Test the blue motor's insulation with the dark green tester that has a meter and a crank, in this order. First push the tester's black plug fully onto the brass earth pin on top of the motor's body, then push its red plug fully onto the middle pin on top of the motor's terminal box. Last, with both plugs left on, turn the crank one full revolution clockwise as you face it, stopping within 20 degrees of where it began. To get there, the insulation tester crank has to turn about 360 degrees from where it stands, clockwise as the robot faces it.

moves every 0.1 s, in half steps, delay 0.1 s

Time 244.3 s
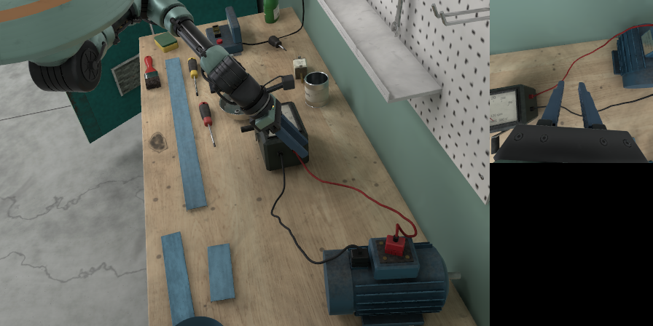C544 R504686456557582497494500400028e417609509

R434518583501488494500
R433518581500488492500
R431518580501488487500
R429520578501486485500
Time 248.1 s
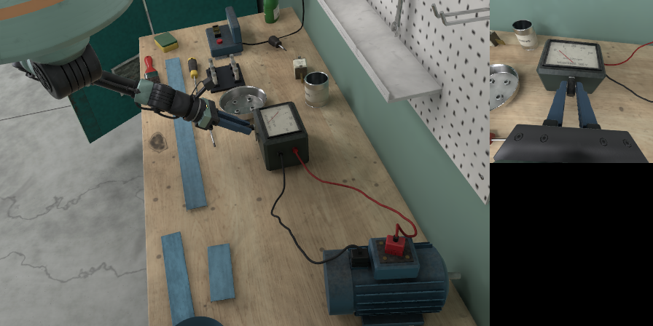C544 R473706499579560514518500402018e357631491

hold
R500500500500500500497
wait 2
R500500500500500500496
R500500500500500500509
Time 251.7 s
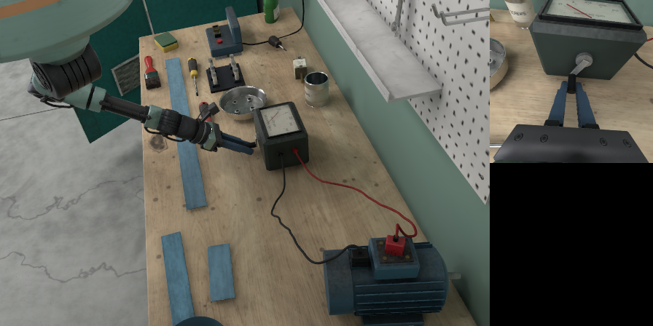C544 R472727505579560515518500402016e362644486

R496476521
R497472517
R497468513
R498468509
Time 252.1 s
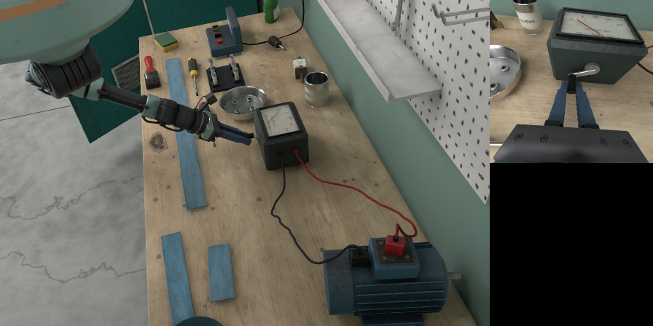C544 R471721508578560515518500402016e361638490

R501466504
R500466500
R501468496
R503468493
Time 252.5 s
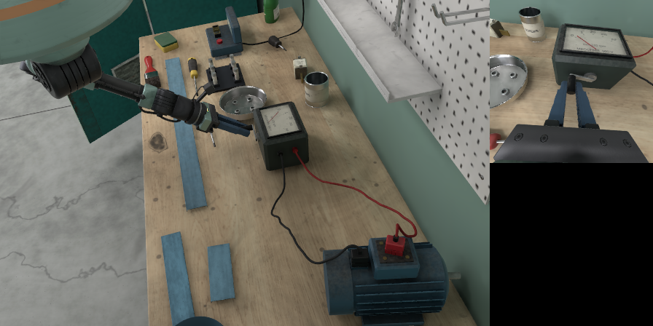C544 R471714508578560515518500402016e360632492

R504470489
R503472485
R504474481
R504478479e488502490
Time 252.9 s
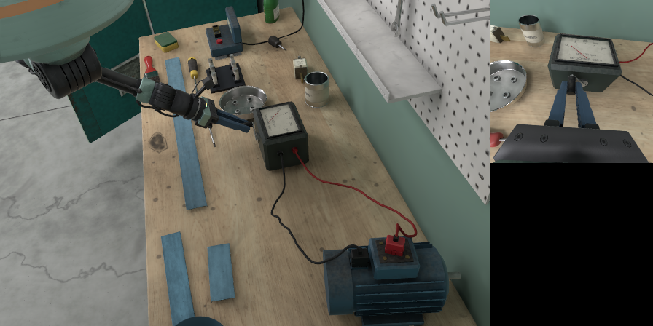C544 R472709505578561515518500402016e359629493

R505484476
R504488473
R505492474
R504498481
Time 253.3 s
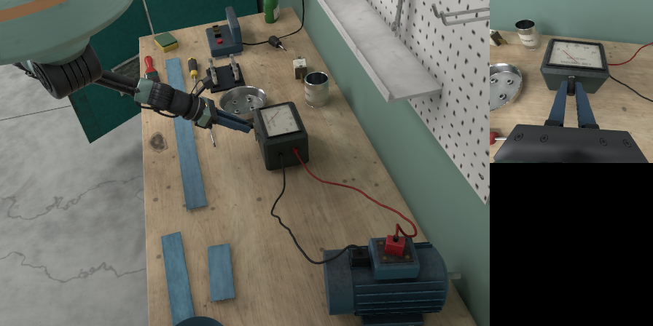C544 R473706500578560515518501402016e357630491

hold
hold
hold
hold
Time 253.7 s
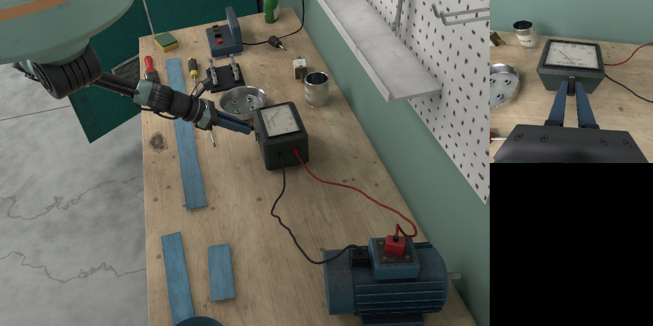C544 R473706499579560515518500402016e357631490

hold
R500502498500500500516
hold
hold
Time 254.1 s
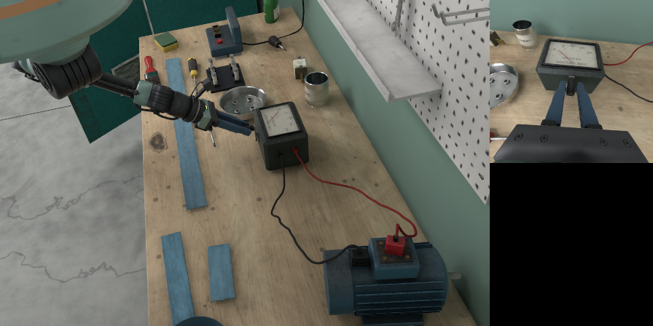C544 R473706498579560515518500402032e357631490

R500500502
R498498500
R485488497
R468474494
R451456492
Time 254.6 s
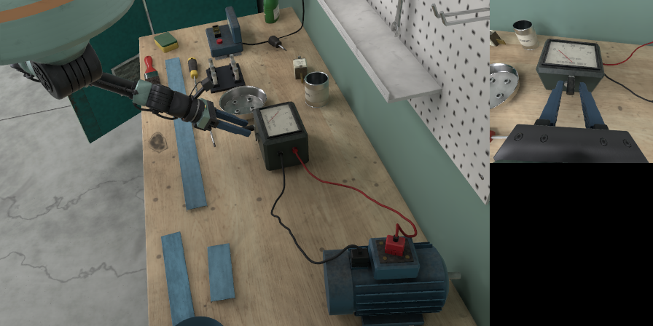C544 R471704498579560515518500402032e354628489

R441444490500500500528
R442440488
R451442490
R461448492
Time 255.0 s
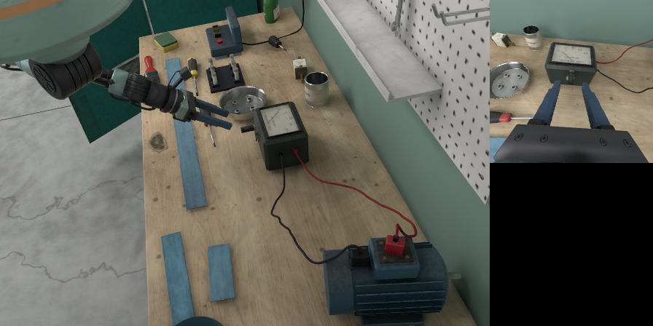C544 R458692496579560515518500402058e344611482

R468456494
R477466497
R485476497
R494488499
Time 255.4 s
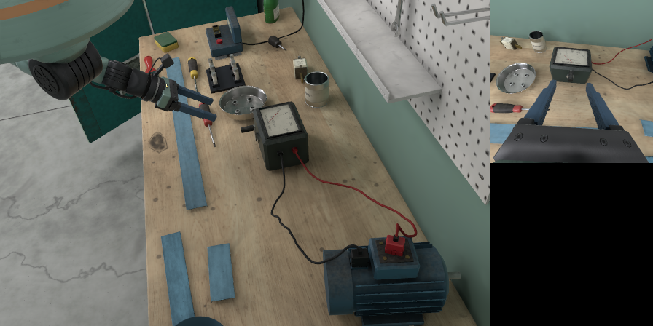C544 R452683495579560515518500402060e340601477

hold
hold
hold
hold
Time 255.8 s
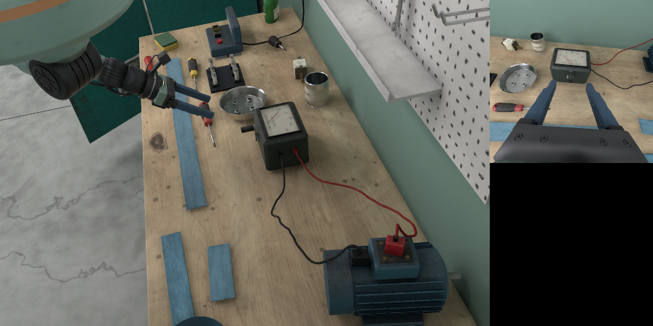C544 R452682495579560515518500402060e340601477

hold
hold
hold
hold
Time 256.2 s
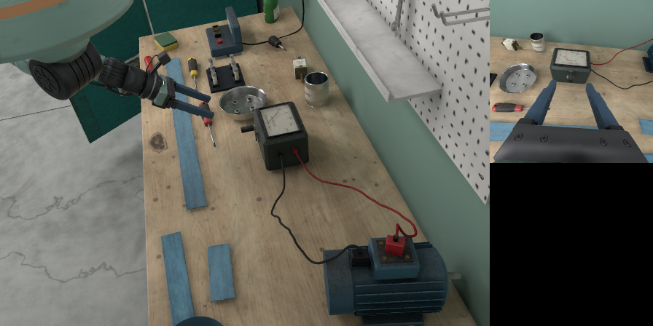C544 R452682495579560515518500402060e340601477

hold
hold
hold
hold
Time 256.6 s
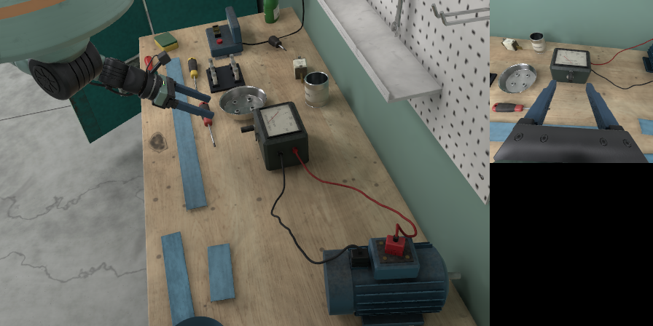C544 R452682495579560515518500402060e340601477

done
